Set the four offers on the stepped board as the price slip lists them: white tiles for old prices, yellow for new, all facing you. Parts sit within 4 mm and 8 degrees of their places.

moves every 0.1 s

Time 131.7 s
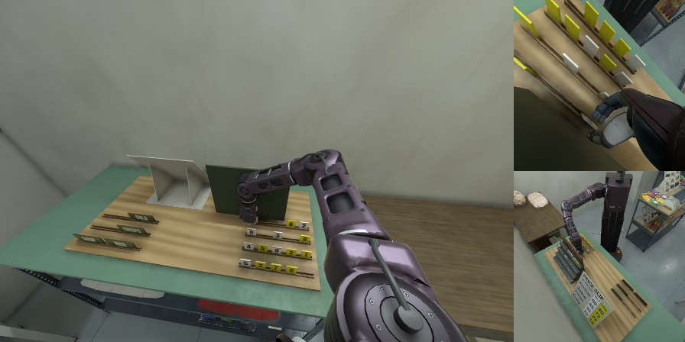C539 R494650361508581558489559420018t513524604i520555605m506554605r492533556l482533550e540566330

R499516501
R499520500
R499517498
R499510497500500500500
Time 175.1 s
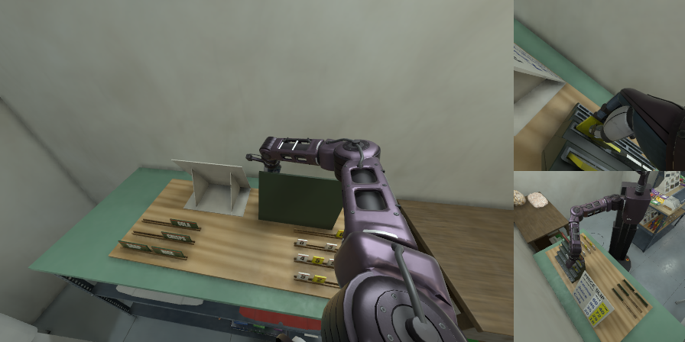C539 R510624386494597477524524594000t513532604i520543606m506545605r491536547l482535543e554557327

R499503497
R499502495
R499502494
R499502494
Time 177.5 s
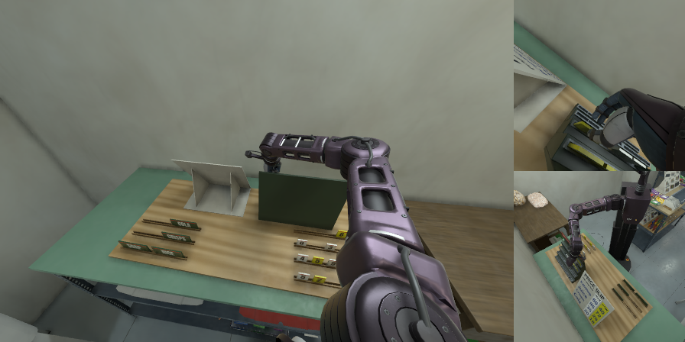C539 R509616384494598479522522595016t513525604i520554605m506553605r491534554l482533549e556556326

R492439500511486503500l501500501
R487438493514479503500r500500501
R480446479514472501500
R474461465512467498500
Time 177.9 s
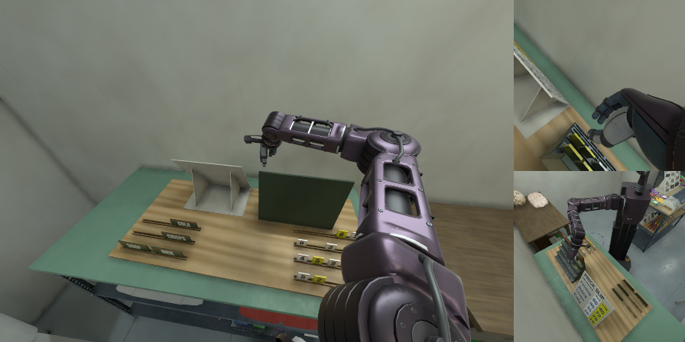C539 R503594380495600495491505599016t513525604i520554605m506553605r491534555l482533550e564549322

R470479454511465494500
R468494448509464492500
R467506447508464492500
R468514449506464493500e502500499
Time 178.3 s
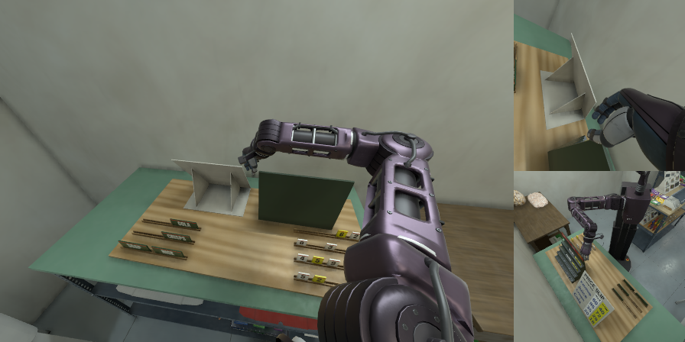C539 R492592361504600508446496584016t513525604i520554605m506553605r492534555l482533550e568549320

R470522452506463493500
R471526457505463493500t500499500i500501500m500501500
R473530463504463494500
R475532468503463495500
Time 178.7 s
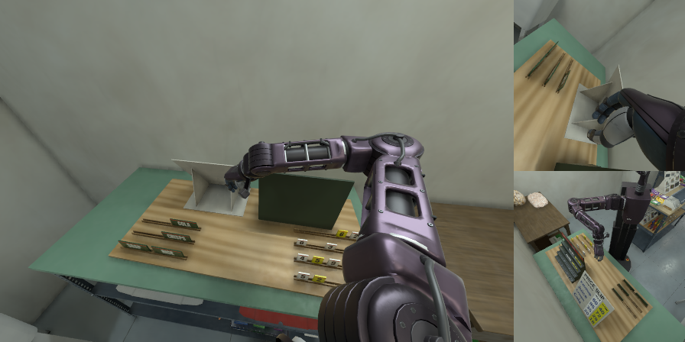C539 R481601346507598519412497548017t513524604i520554605m506554605r492534555l482533550e566550321

R477534472502462496500
R478535476501462496500
R479535481500462496500e480503510
R480534484500463496500
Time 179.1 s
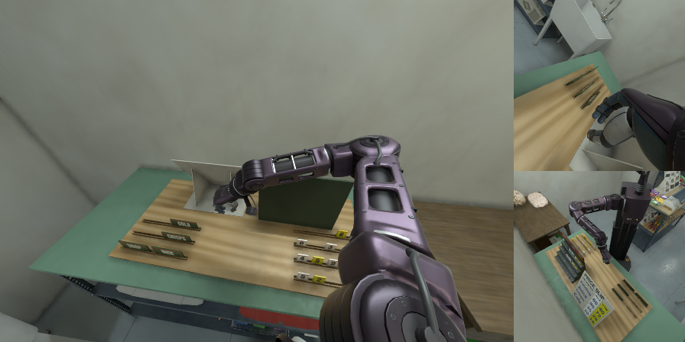C539 R473616338502597523400503499018t513524604i520554605m506554605r492534555l482533550e560554324

R481533487499463497500
R483532490498463496500
R483529494498462496500
R484527496497462495500
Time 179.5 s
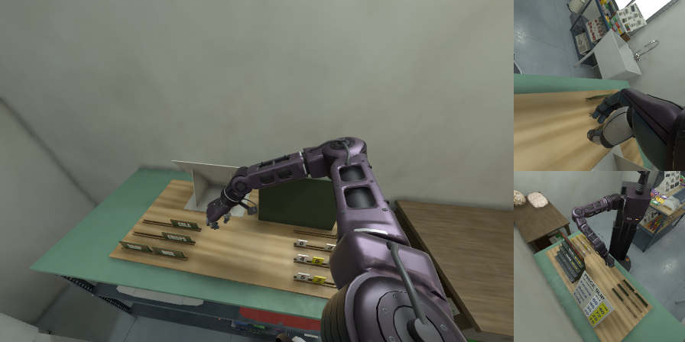C539 R466628335497598520413507451018t513524604i520554605m506554605r492534555l482533550e548557329

R484525497497462495500
R484524497496462495500
R484523498496463494500
R485523500497464493500
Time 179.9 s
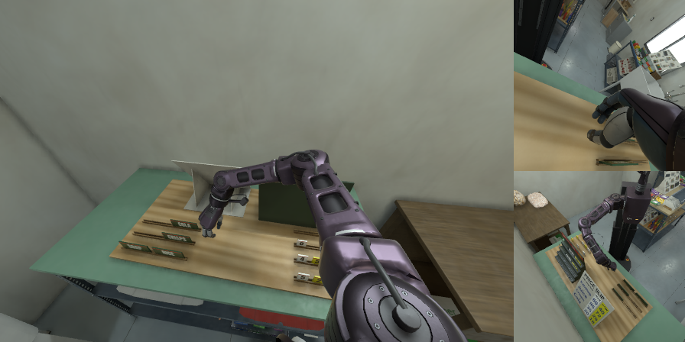C539 R460638334497599512449509415018t513524604i520554605m506554605r492534555l482533550e531566331

R486522501498468492500e446516496
R489522501499473493500e450514494
R492519501500480495500
R495515500500488497500
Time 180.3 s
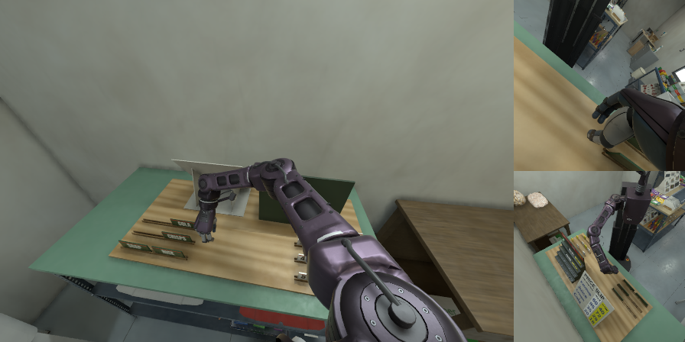C539 R457645335501600510481510402018t513524604i520554605m506554605r492534555l482533550e513571329

R498509499501494498500
hold
hold
hold
B501501500
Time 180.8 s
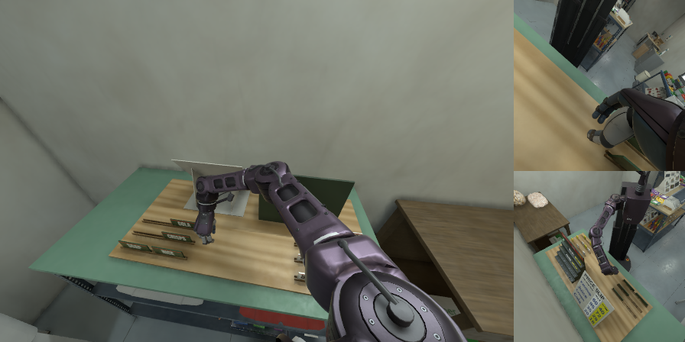C539 R456647335502599510484511402018t513524604i520554605m506554605r492534555l482533550e509573327

B508508500
B518518500
B528529500
B535537500
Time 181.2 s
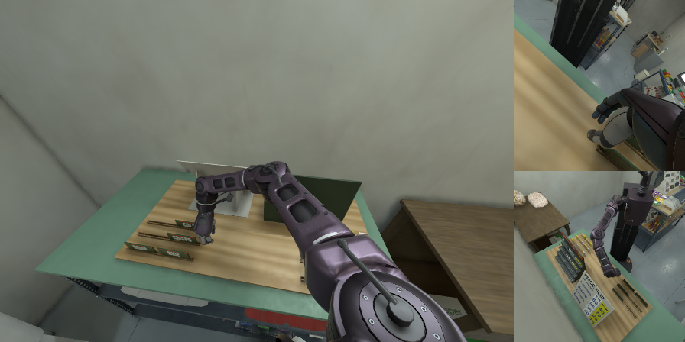C539 R455646335501599511484511402018t513524604i520554605m506554605r492534555l482533550e507573328

B539540500
B539539501
B535536501
B527528500
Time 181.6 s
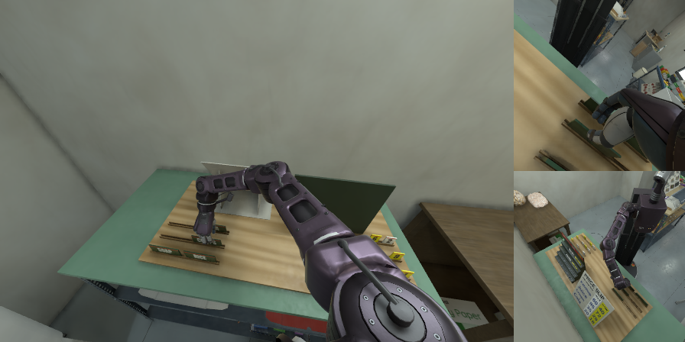C539 R457647335502599510484511402018t513524604i520554605m506554605r492534555l482533550e511573327

B517517500
hold
hold
hold
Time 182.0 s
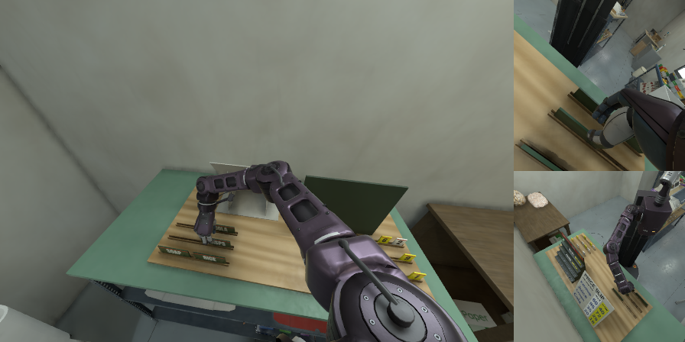C539 R457647335502599511484511402018t513524604i520554605m506554605r492534555l482533550e511573328

hold
hold
hold
hold
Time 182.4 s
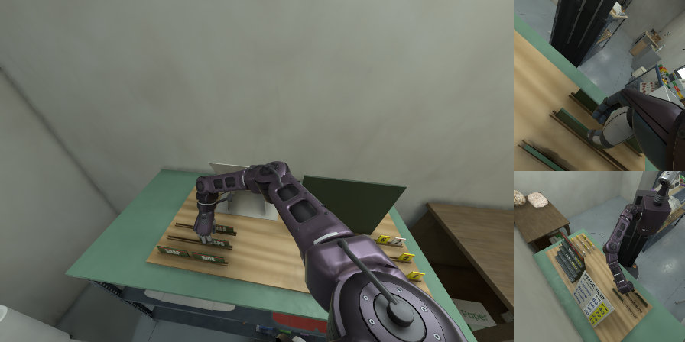C539 R456647335502599510484511402018t513524604i520554605m506554605r492534555l482533550e510573327

hold
hold
hold
hold
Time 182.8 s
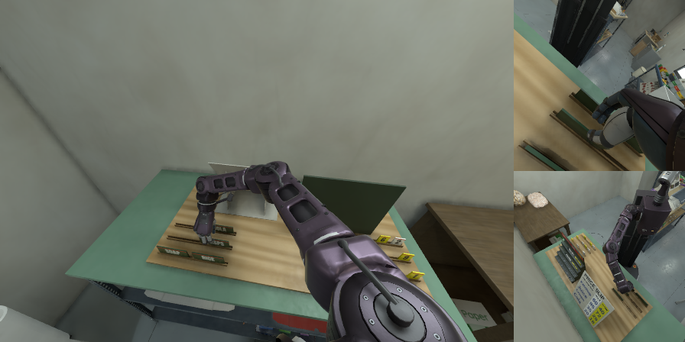C539 R456647335502599511484511402018t513524604i520554605m506554605r492534555l482533550e509573328

R499506499
R499513500500501500500
R499520500500502500500
R499523501
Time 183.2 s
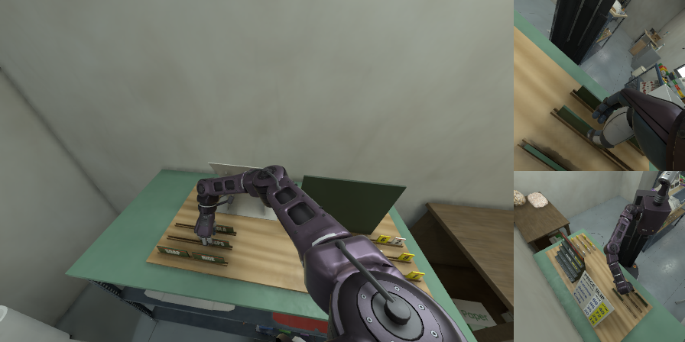C539 R456651335502599510482510402018t513524604i520554605m506554605r492534555l482533550e508576326

R500521500
R500515499
R500507499
hold
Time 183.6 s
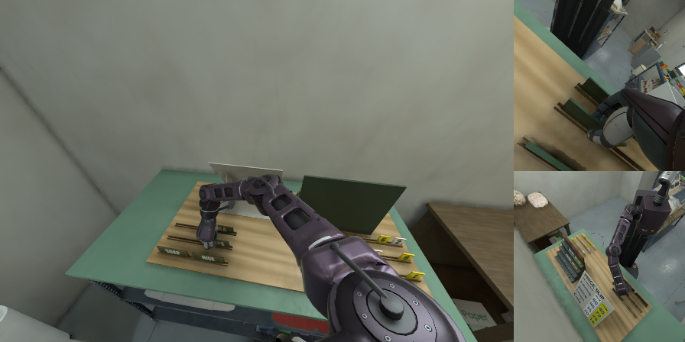C539 R456658336502599510482510402018t513524604i520554605m506554605r492534555l482533550e506581324

hold
Rt500505500i500495500m500495500
hold
Rt500505500i500495500m500495500
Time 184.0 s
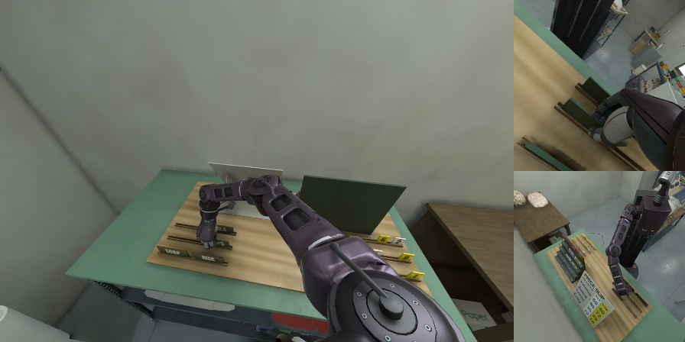C539 R456658336502599510482511402009t513528604i520550605m506550605r492534555l482533550e505581324

Rt500505500i500495500m500495500
Rt500504500i500495500m500495500
Rt500504500i500494500m500495500
Rt500502500m500499500
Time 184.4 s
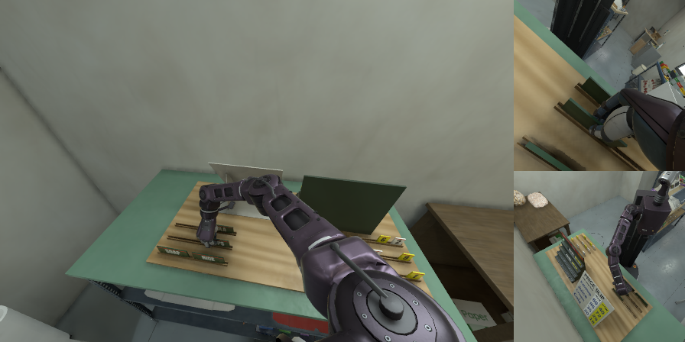C539 R456658336502599510482511402002t513531605i520545606m506545606r492534555l482533550e505581324

R500494498t500506498i499498499m499498499
R500487498t501511496i499497498m499497498r500500498l500500498
R499477499m499496498
R500470499502500500500t501510497i499494498m500494498r500500498e509477510
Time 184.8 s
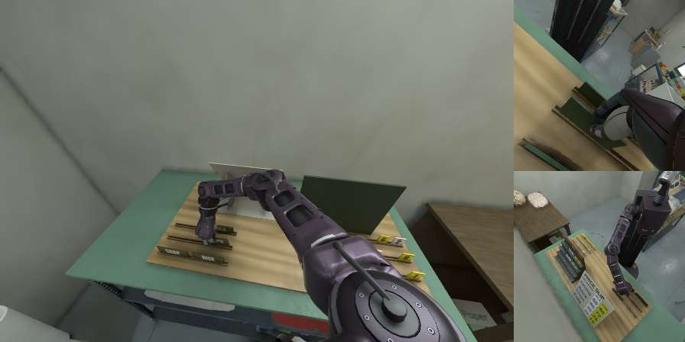C539 R456652336502599511482511402000t513533604i520546606m505546606r492534553l482533548e507578326

R499466496504500499500m500494497r500500498l501500498
R499466494506501498500r500500498
R498474492507501498500r500500498l501500498
R499484492508500499500
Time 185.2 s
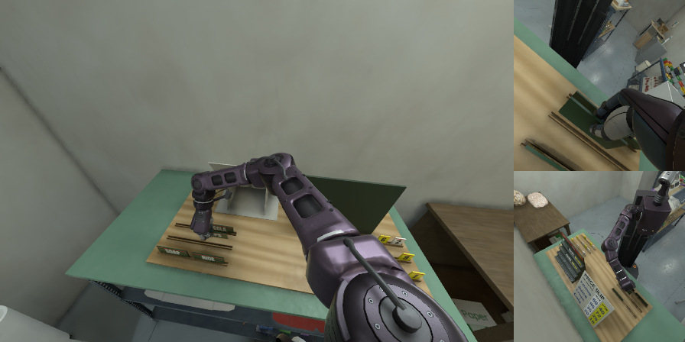C539 R455640334504598519482519404000t512533605i520545606m506545605r492534551l483533546e512568329

R499492493r500500498l500500498
hold
hold
Rr500501498l500501499
hold
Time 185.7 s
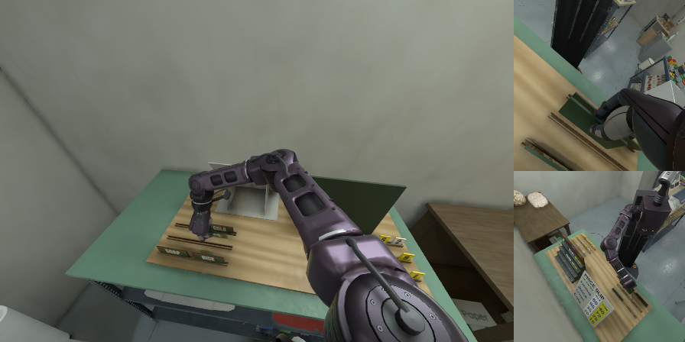C539 R455639333504597522482522404000t512533605i520545606m506545605r492534550l482533545e513566330

B498498499
B492491495
B483480489
Rr500501499l500501499 B475470484
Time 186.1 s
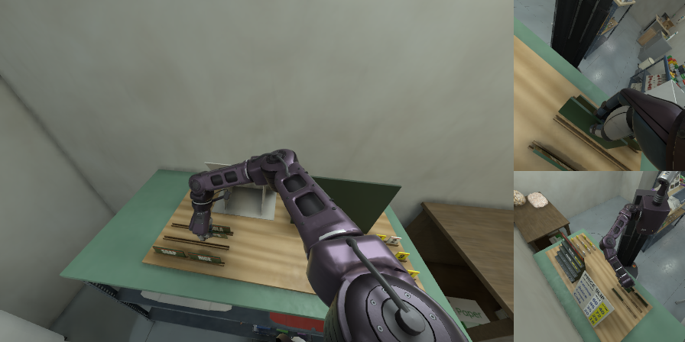C539 R456639333504597522482522404000t512533605i520545606m506545605r492535548l482534544e516565330

B468463480
R504499499500500500500 B462457476
B459454474
B459453474
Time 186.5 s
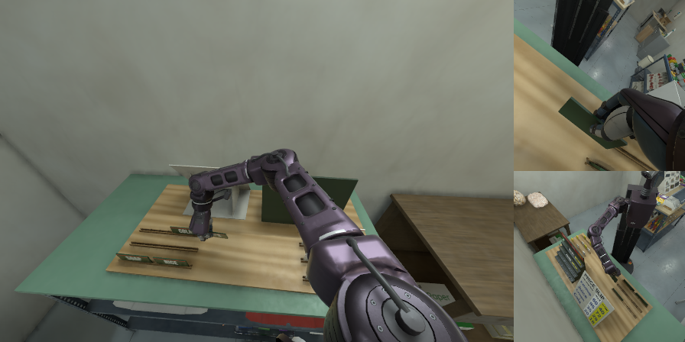C539 R455639333504597522482522404000t512533605i520545606m506545605r492536547l482535543e513565329

R498500499 B460454474
B463458477
B468464480
B475472484
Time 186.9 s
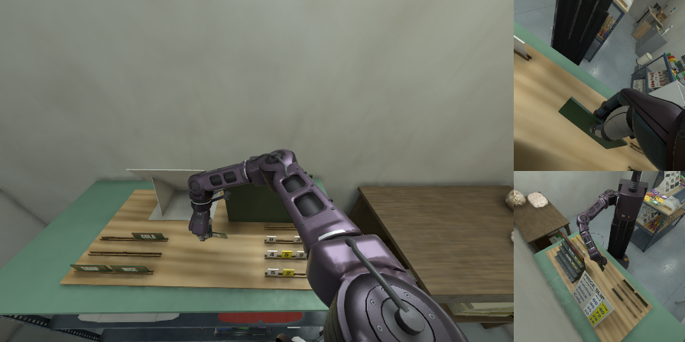C539 R455639333504598522482522404000t512533605i520545606m506545605r492536547l482535543e511566329

B484481489
B493491495
hold
hold
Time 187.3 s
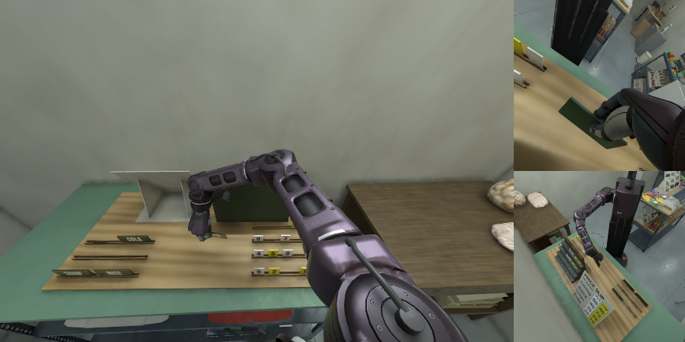C539 R454639333504597522482522404000t512533605i520545606m506545605r492536547l482535543e511566329

hold
hold
hold
hold
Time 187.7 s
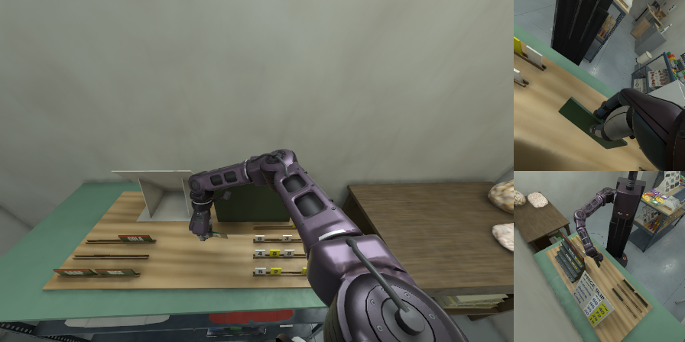C539 R455639333504597522482522404000t512533605i520545606m506545605r492536547l482535543e513566330

hold
Rt502511497
hold
hold
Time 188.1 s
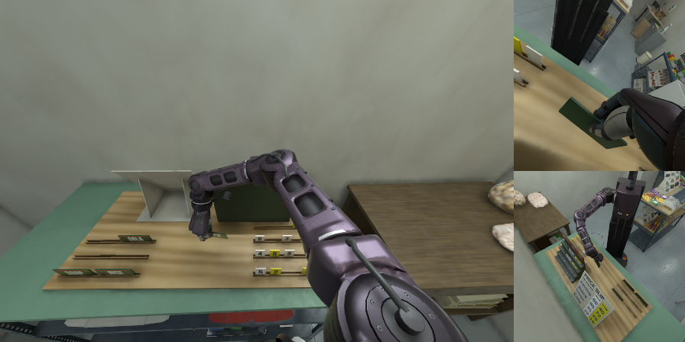C539 R455639333504597522482522404000t513533605i520545606m506545605r492536547l482535543e513566329

R501492498500504500500
R501484497500509500500
R502478495500517500500
R504477495499525500500
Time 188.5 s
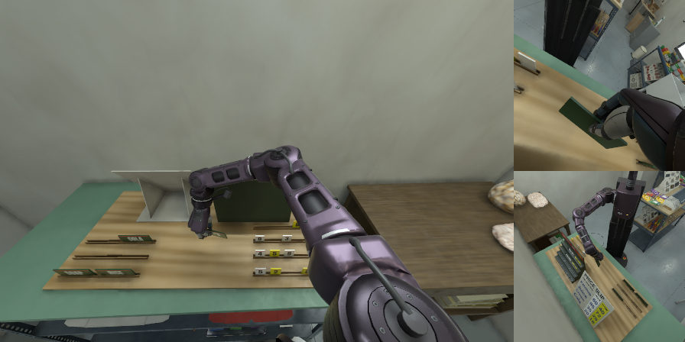C539 R456635332507597521471522407000t513533605i520545606m506545605r492536547l482535543e516563330

R506475495499531501500e527481504
R508475495499535501500e531479503
R510473495498537501500e533479501
R512473496498537501500e534480499
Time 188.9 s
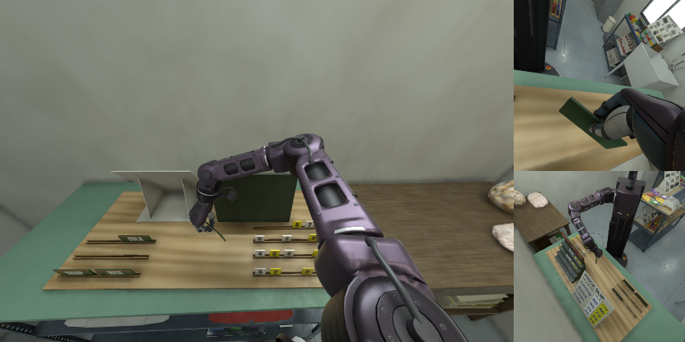C539 R459625331514598515433521429000t513533605i520545606m506545605r492536547l482535543e527555331

R515471498499537502500e535478497
R517469499499537502500e537476494
R520466501499537502500
R522465503499537501500
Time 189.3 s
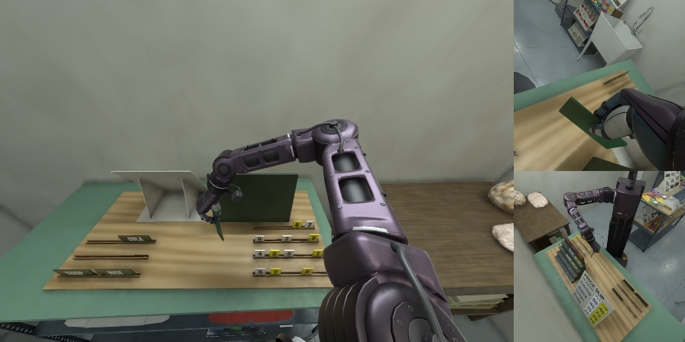C539 R466613331517598506406518470000t513533605i520545606m506545605r492536547l482535543e542546329

R524462507499537501500
R526462511499537501500
R529462517499538501500e538487483
R531463522500537501500
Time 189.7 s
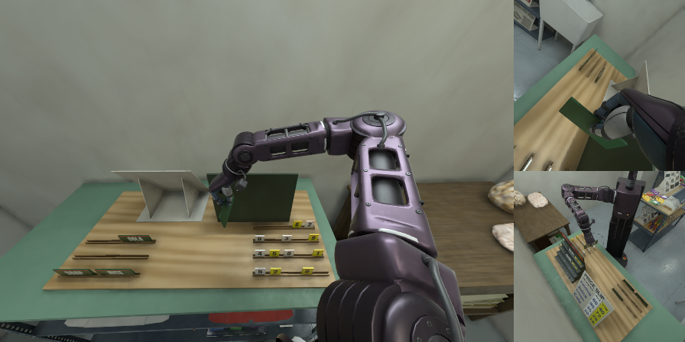C539 R474600334516599498402516512000t513533605i520545606m506545605r492536547l482535543e557540324

R533464529500538501500
R534467536500537500500
R535471546500537500500
R535476553501535499500
